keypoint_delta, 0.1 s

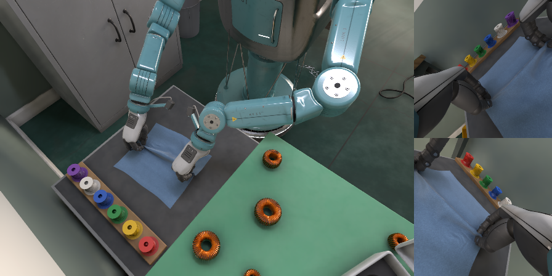R -234 743 413, 0 100 0, -50 -1 -86, 0, tips 16 36 122, 20 52 123, 4 49 124. L -76 720 302, -1 100 -1, 66 2 75, 0, tips 15 -33 123, 20 -46 124, 5 -44 124. Base. Camera 1358, -2 86 51, 100 2 0

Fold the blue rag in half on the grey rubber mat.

R500501500500500501500500501t500508498i500495499m500495498 L500500500t501487496i499509497m499502498 B500500500
